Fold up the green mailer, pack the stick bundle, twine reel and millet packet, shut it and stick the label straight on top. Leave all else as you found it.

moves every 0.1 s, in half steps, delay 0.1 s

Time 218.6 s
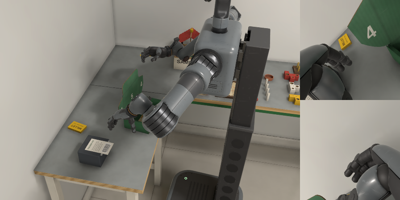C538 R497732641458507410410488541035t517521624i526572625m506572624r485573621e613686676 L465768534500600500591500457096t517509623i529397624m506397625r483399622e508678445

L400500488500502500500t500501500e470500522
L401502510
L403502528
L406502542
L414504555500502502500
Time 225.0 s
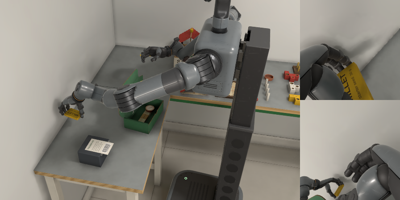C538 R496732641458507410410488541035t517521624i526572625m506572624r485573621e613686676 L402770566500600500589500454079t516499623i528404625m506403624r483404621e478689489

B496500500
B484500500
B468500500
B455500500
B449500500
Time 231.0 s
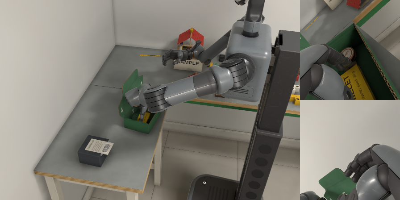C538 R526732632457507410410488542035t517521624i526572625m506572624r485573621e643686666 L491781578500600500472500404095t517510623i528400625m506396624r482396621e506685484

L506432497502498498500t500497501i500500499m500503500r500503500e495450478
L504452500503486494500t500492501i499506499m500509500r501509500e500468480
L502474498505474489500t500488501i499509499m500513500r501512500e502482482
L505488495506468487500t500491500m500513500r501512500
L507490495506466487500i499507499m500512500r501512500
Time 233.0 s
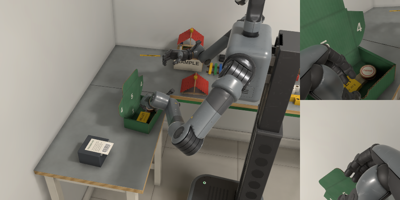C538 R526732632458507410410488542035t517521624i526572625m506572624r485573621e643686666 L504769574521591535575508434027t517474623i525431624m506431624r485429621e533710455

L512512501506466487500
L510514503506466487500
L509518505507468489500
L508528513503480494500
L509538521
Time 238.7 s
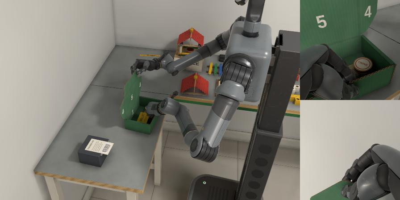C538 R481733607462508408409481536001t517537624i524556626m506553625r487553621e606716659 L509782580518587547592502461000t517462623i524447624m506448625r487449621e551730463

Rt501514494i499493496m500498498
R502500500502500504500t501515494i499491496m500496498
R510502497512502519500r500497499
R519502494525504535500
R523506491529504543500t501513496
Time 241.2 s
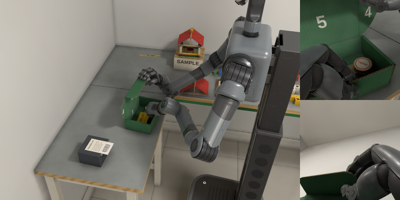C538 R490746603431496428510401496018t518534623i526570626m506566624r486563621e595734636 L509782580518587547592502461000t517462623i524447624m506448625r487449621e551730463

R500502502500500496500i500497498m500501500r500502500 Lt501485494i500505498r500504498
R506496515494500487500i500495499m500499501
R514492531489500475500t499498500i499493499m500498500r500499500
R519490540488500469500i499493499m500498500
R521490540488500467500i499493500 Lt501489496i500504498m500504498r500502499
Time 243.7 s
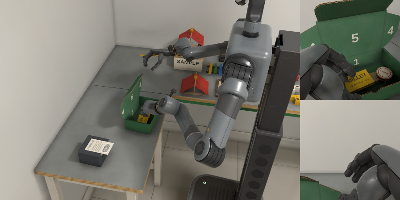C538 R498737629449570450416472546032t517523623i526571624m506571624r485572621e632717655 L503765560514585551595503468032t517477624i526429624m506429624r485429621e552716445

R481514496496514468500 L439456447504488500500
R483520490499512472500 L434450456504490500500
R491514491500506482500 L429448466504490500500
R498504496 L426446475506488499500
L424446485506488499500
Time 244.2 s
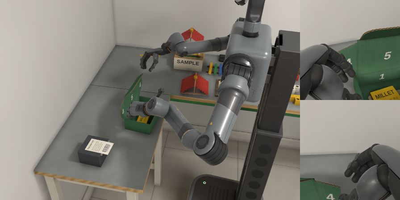C538 R494740628464580452417496555032t517523623i526571624m506571624r485572621e620716659 L484751546509582557598504479032t517477624i526429624m506429624r485429621e548700436

L425450495504490500500
L427468513502492500500e455492524
L433486525
L460498521
L487500508500498500500
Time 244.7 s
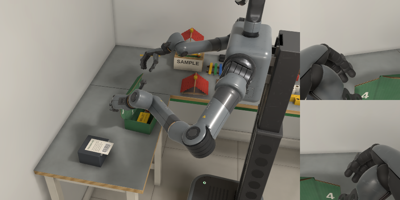C538 R495740628464580452417496555032t517523623i526571624m506571624r485572621e620716659 L466742548506580560599503486032t517477624i526429624m506429624r485429621e538697441

hold
hold
hold
hold
R472526487498494496500 L500524514
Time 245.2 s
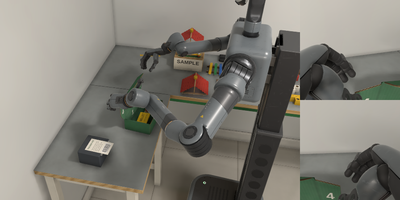C538 R495740628464580452417496555032t517523623i526571624m506571624r485572621e620716659 L464742549505580560599503487032t517477624i526429624m506429624r485429621e537698442

R452550474497488494500t500502500i500499500m500497500r500497500 L499546526498498498500t500497500i500502500m500502500r500503500
R458548473t500504500i500497500m500495500r500495500 L499548528t500495500i500504500m500504500r500505500
R477536479m500495500 L499534522500500498500t500495500i500504500m500504500r500505500
R492528481500500500500t500503500i500497500r500496500 L504528518i500504500m500504500
R496524482t500502500i500497500r500498500 L506522517t500497499i500501500m500501500
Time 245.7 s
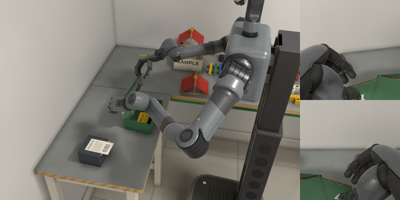C538 R486749623469581450414499551026t517526623i526569624m506567624r486568621e612720656 L464751554506581559599502487025t517473624i525432624m506432624r486433621e537706448

R497514490 L503516512t500499500i500501500m500501500r500501500
Ri500501500m500499500 Lt500498500i500501500
R498502500t500505499i500499500m500498500 Lt500495499i500503499m500501500
Rt500503500i500497500m500497500r500497500 Lt500499500i500501500r500503500
Rt500503500m500495500r500495500 L502498500t500497499i500502500m500501500r500505500
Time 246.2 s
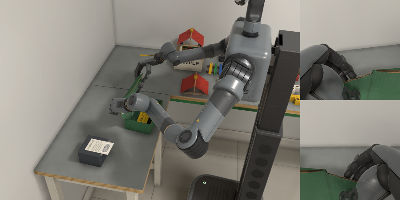C538 R485753620469581450414499551019t517530623i525567624m506564624r486565621e610723654 L464755556506580559599502487017t517468623i525436624m506434624r486435621e537709450

Rt500502501i500497501m500495500 Lt500498501i500503501m500504501
Rt500502501i500497501m500495500r500495500 Lm500504500r500505500
Rt500503500i500496500m500495500r500495500 Lt500498501i500505500m500505500r500505500
Rt500505500i499494500m500495500r500495500 Lt500496500i499506500m500506500r500505500
Rt500505500i499494500m500495500r500495500 Lt500495500i499506500m500505500r500506500
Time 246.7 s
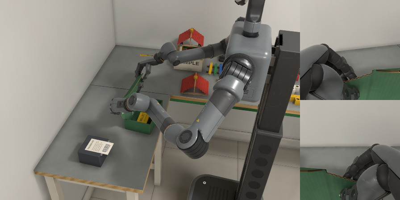C538 R486753620469581450414499551011t517533624i525562625m506558625r486559621e610723654 L464755556506580559599502487011t517466624i525439625m506439625r486442621e537709450

Rt500504500i499494500m500501500r500495500 Lt500495500i499506500m500505500r500505500
Rt500501500i499493500m500501500 Lt500500499i499506500m500506500r500501499
Rt500503499i500498499m500497499r500495500 Lm500505500
Rt501507498i500497498m500495499 Lt500494498i500502498m500500499r500502499
Lt501488497i500503497m500499498r500501500
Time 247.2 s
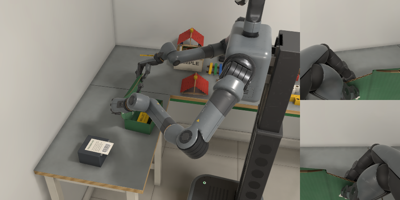C538 R486753620469581450414499551002t517536624i524553625m506556625r487552621e610723654 L464755556506580559599502487002t517465624i524448625m506446625r487445621e537709450

R502500498500502500500t501508498r500499499e500496502 L502500500500498500500t501489498i500502498m500499499
R509500495500514500500t501508497i500498499 L510500499500486500500t501492498m500501499r500502499
R517500490500526500500t500509496i500497498m500497498 L520500498500474500500t501492498i500505498m500503499
R522502485500532500500 L526502499502468500500t501491497i499506498
R520502481498532500500t501509497m500496498r500498499 L526502501502468500500t501490497e532544518
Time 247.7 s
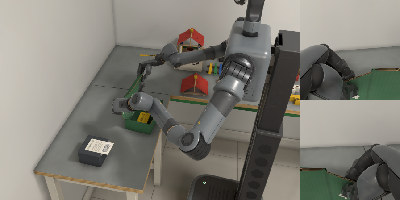C538 R487753620464581453419499559000t517538623i524553624m506555625r487551621e612725651 L466755556500581559600502497000t517462624i524447624m506444624r487445621e540714451

R515502478498532500500i500497499 L525502507502468500500e527540523
R511502476498534500500m500495498 L524504511502468498500
R510502470498534500500 L526504517502468498500t502491497
R508502467498532500500 L527504521502468500500
R502502466498532500500e482526450 L523504525502468500500
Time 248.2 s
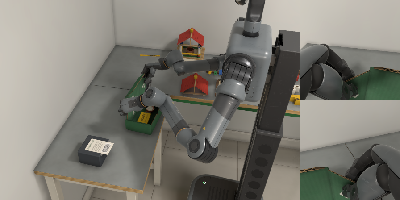C538 R491753616452581466441499581000t517539623i524555624m506554624r487550620e615735637 L471755556483580557596502527000t517460623i524445625m506445624r487446621e548725457

R500504468498532500500 L522506528502468498500
R496504466498532500500 L520506530502470498500
R494504467498530500500t499508498m500499500 L518506532502472498500
R492504467500518500500 L516506534500482500500m500499500e496516547
R490506467500506500500 L514508534t499493498m500501500
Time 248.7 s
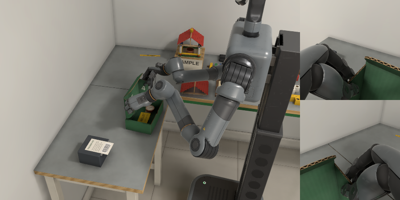C538 R492753610443580482469499595000t519539623i525559625m506552624r487549620e609741623 L476754560466580550584501555000t519460623i525441626m506447624r487447620e552734471

R502514469501500510500 L523514523503502508500
R519522473504496518500 L532522512508506517500t498491497
R529526474507494521500 L539528505511506521500
R529530476507494523500e550496516 L539532503509506521500
R524536479505494522500e545492519 L533538504509508521500
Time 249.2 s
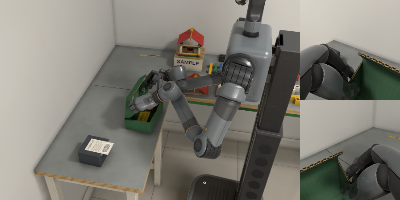C538 R496754606433574489475491596003t519540623i525565626m506554625r487549620e615742621 L481756561454573550580509560003t520459623i525436627m506445625r487447620e556736471

R520540481505494522500 L527542507508508519500
R518542486507494521500t499508497i499485496m500497498 L525546503508508519500
R519544488506492519500 L522548499508506519500
R517544492506494519500 L518548498506506519500e504496487
R516542496506494519500 L516544498506506519500
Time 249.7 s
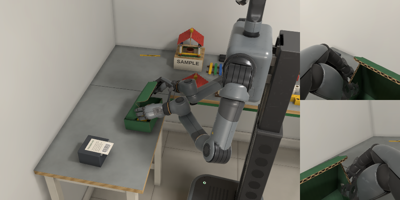C538 R502762603418557494478478595003t518539623i525564626m506553624r487549620e625739624 L488763559439557556576522561002t519460623i525436627m506446624r487447620e564735465

R507528495503494512500 L508530501
Rt501510497m500499500 L503516506500506502500
hold
hold
Rt501508497i499490497 Lt501492497i499515496m500501499
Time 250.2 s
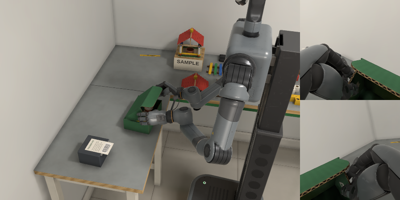C538 R505766603413549495479473594003t518538624i525563626m506553624r487549620e627738626 L490768558435548558575528560002t518460623i525437627m506446624r487447620e564735463

Rt500503499i500497499m500499500 Lt500494498i499514496r500499500
Rt500499500i500501500m500501500r500501500 Lt500495498i499513496
Rt500499500i500501500m500502500r500502500 Lm500499500
Rt499498500i500501500m500502500r500503500 Lt500495499i499511497m500499500
Rt499497500i500500499m500503500r500503500 Lr500499501
Rt499494500i500501499m500507500r499507500 Lt500495498
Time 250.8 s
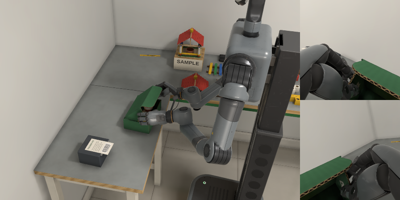C538 R505767603413550494478473594008t518537624i525567627m506555625r487551620e627738626 L489768558435549559575528560003t518461623i525438627m506446624r487446620e564735463

Rt499490500i500504498m500512500r499510500 Lt500496498
Ri500502498r499510500 Lr500501500
Ri500500498r499510501
Ri500498499
Ri500497499
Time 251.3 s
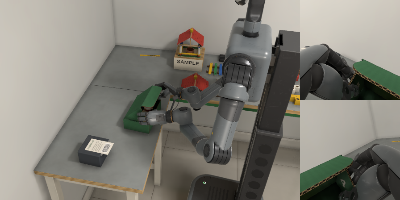C538 R505767603414550493478473594026t517527624i526572624m506567625r486564620e627738626 L489768558435549559575528560004t518462623i525438627m506445624r487446621e564735463

R502498500i500496499 Lr500501500
R518488502i500496500
R534478502i500496500
R545474503i500496500
R541472507502498500500t500496500i500501500m500504500r500504500
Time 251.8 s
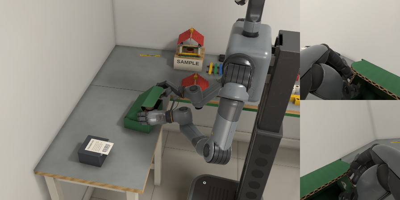C538 R509764603414550493477474594026t517526624i526569624m506567625r486567621e633736628 L490768558436549559575528560003t518462623i525440626m506445624r487447621e564735463

R522464534511490493500t500491500i501509500m500510500r499510500
R497452559518482486500t500486500i501515501m500514500r499513500e514460567
R475440556522476481500t500488500m500511500r499511500e493462571 L500504502
R458432535522476481500t500493500e471472560
R449428510524476481500e449484545
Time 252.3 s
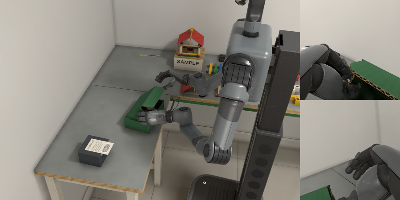C538 R512753612420559490464466587051t517513624i527581625m506581625r484580621e636729640 L490769558436549559576528559003t518462623i525440626m506445624r487447621e564735463

R444430489524476481500m500501500e432492537
R444436469524476481500e417498526
R446442454524476481500e407500516
R450450442522476481500e402500506
R457460433522476481500e399500498
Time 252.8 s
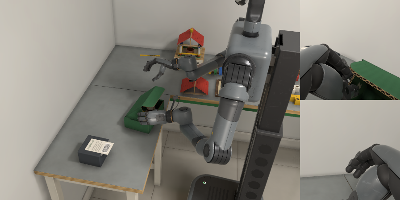C538 R498736608434574487439458567056t517511624i527583625m506583625r484583621e617727649 L490769558436549559576527559003t519462623i525440626m506445624r487447621e564735463

R466472422524476481500e402500488
R474484417524476481500e407498479
R483496413522476481500e416498472
R493510412522476481500e426498469
R502522415522476481500e438498467
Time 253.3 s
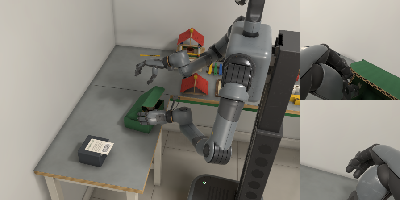C538 R490730587451587492419459542056t517511624i527583625m506583625r484583621e592727645 L490769558436549559576527559003t519462623i525441626m506445624r487447621e564735463

R506534421522476481500e449498466
R509550430522476481500e460498471
R511558442520478481500
R510552465513486488500
R506540487
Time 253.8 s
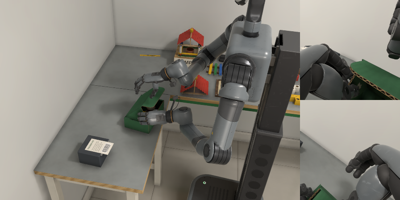C538 R492741567468595503406468515056t517511624i527583625m506583625r484583621e579726636 L490769558436549559576527559003t519462623i525441626m506445624r487447621e564735463

R506536497
R504532501
R504522501
hold
R500502500
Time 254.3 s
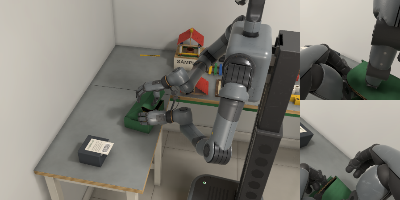C538 R494750565470595504406469513055t517512624i527583625m506583625r484583621e581728635 L490769558436549559576527559003t518463623i525441626m506445624r487447621e564735463

Rt500498500
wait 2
Lt500497499i500503499
Lt500499500i500500501
Rt500498500 Lt500501500i500499500m500499500r500499500
Lt500502500i500499499m500498500r500498500
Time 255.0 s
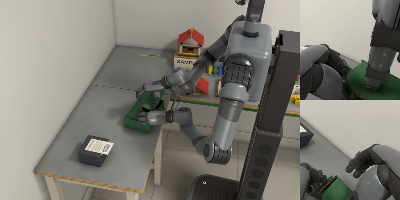C538 R494750565470595504406469513056t517511624i527583625m506583625r484583621e581728635 L490769558436549559576527559005t518463624i525439627m506445624r487447621e564735463

Lt500503500i500498499m500497500r500497500
Lt500503500i501494500m500496500r500496500
Lt499508500i501490498m500491500r499491500
Li501495498m500492501r499491500
R500500500 Li500499498r499492500
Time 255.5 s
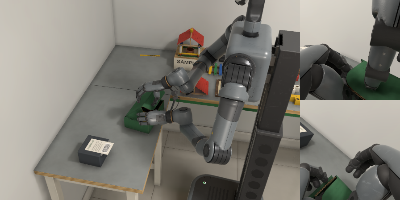C538 R494750565470595504406469513056t517510624i527583625m506583625r484583621e581728635 L490769559436549559576527559018t518470624i525433626m506438624r486440621e563735463

hold
L509496493m500499500
L526488481i500501500
Rt499500500 L537482471
L540480469
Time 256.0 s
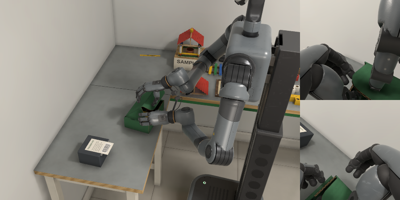C538 R494750565470595504406469513057t517510624i527583625m506583625r484583621e581728635 L493767556436549559576527559023t517473624i525433625m506434625r486434621e565734461

L528484466496506499500t499506500i500495500m500494500r499494500
L505490463488518498500t499511500i501489500m500488500r499488500e487454441
L489496461481528496500t500516500i501485500m500484500r499484500
L481500462479530497500t500517500i502483500m500483500r498483500
L478502466478530499500t500518500i502483500m500483500r498483500
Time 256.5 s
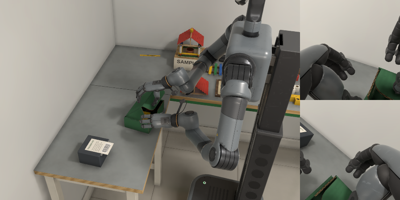C538 R494750565470595504406469513057t516510624i527583625m506583625r484583621e581728635 L497765546447557563584531544050t517486624i527420625m506420625r484420621e565724447

Rt501501500 L474500473478530501500t500515500i501486500m500486500r499486500
L471502479476530501500
L466504484476530501500
L460506489478530501500
L457508497478530499500
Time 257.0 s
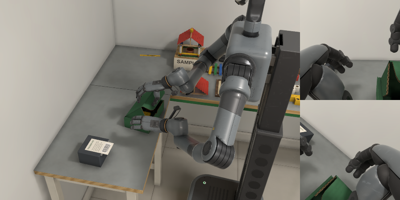C538 R494750565470595504406469513056t516510624i527583625m506583625r484583621e581728635 L490766540464570561592537511084t517504624i528404625m506403625r483403621e557709437

Rt501501500 L456508505480530498500e454468502
L453510512481532496500e451474510
L452512518483532494500e454482516
L451514524485532494500e453492524
L453516528487534492500
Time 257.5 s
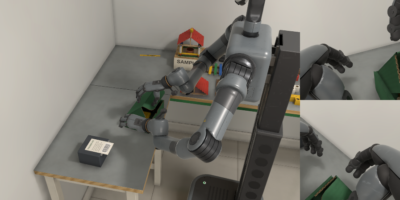C538 R494750565470595504406469513056t517510624i527583625m506583625r484583621e581728635 L478769543484581556591533477084t517504624i528404625m506403625r483403621e545701439

Rt500501500 L456520534489534489500
L458522537491534489500
L465528541492534487500
L473530542494532485500
L483534542494532483500
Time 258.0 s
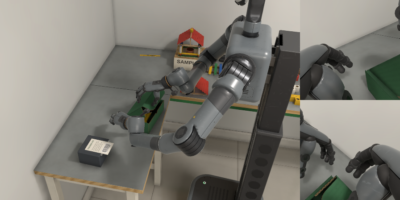C538 R494750565470595504406469513056t517510624i527583625m506583625r484583621e581728635 L468776553510586550582521447084t517504624i528404625m506403625r483403621e533706450

L493538541496532482500
L503538540498532482500
L508530529498524486500
L504512514499512492500
L502502502500502498500
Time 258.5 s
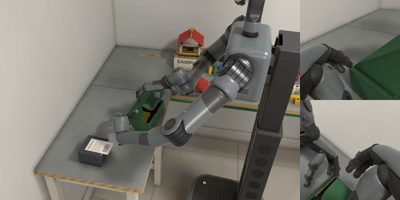C538 R494750565470595504406469513056t517510624i527583625m506583625r484583621e581728635 L468785562535584541567508426084t517504624i528404625m506403625r483403621e525712468

Rt500502500
hold
hold
R500504504500506500500 L506500503500504500500
R501506508500514500500t500501500 L517500506500508500500
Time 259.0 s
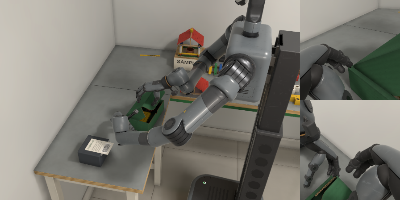C538 R494750565470595504406469513055t517511624i527583625m506583625r484583621e581728635 L468785562535584541567508426084t517504624i528404625m506403625r483403621e524713469

R499506510500520500500e496504484 L521500507500508500500
R499508510500522500500 L519500506500508500500
R497514510500526500500t499500500 L513498504
R496520513502530500500
R491522509502520500500t499499500 L502500500
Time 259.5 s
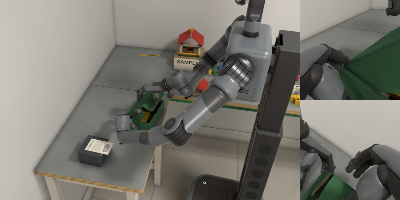C538 R494753568472595510410470533055t517511624i527583625m506583625r484583621e580730630 L473785563538584539562508422085t517504624i528403625m506403625r483403621e525712469

R489524507
R489524507500502502500
R487526508
R485524508 Li500502500
R483522508500498498500t500504500
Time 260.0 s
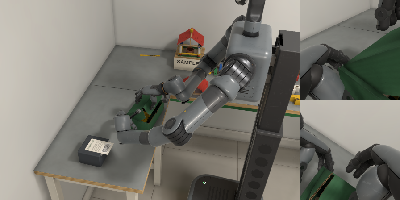C538 R491758570472595512413470539059t516508623i527583625m506583625r484583621e580732627 L473785563538584539562508422085t517504624i528402624m506403625r483403621e525712469

R487522506497498490500 Li500503501
R495524505492500483500t501505500
R496524502489500479500e494498497 Li500504501
R498524502492500481500t501506501
R500522500497500492500 Li500505500
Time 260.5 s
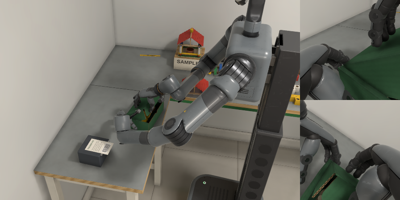C538 R490764570485599506410484540058t516508623i527583625m506583625r484583621e579732626 L473785563538584539563508422085t517504624i528402625m506403625r483403621e525712469

R506520499503500506500
R506514499t501504500r500499500
R502508500t501505500i500498500m500498500r500495500
R500506500t500504500 Li500505501
hold
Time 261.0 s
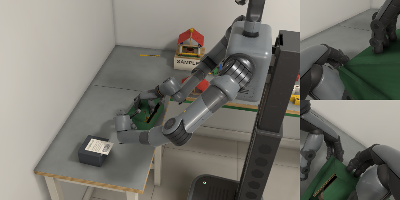C538 R491766570484598507410482540058t517509624i527583625m506584625r484580621e580732626 L473785563538584539563508422085t517504624i528402624m506403625r483403621e524712469

R500506500500498500500r500499500
R504512500502498504500
R508516497505500507500
R512520497505500509500
R512520497503500508500 Li500505502
